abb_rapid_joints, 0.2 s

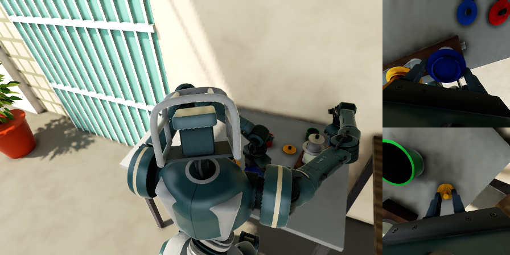R joints 88 42 -106 36 -77 79 -43, 583 -479 28, 0 0 -100, 58 -81 0, 25. L joints 118 -13 -102 100 -64 69 62, 254 -139 130, -1 0 -100, -69 -72 0, 87. Torso joints 326. Base. Camera -374 -168 964, 68 30 -67, 30 -95 -13
T_ROB_R: MoveAbsJ [88.4,42.2,-106.1,36.3,-76.7,78.9,-42.6], vmax, fine, tool0;
T_ROB_R: g_MoveTo 25.4;
T_ROB_L: MoveAbsJ [118.2,-13.3,-101.7,99.8,-63.8,68.9,61.5], vmax, fine, tool0;
T_ROB_L: g_MoveTo 87.5;
Set_torso [326.0];
Set_base [0.0,0.0,0.0];

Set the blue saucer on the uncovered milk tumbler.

T_ROB_R: MoveAbsJ [88.5,42.3,-106.1,36.4,-76.7,78.9,-42.5], vmax, fine, tool0;
T_ROB_R: g_MoveTo 8.4;
T_ROB_L: MoveAbsJ [118.1,-13.4,-101.8,99.9,-63.9,68.7,61.6], vmax, fine, tool0;
T_ROB_L: g_MoveTo 102.5;
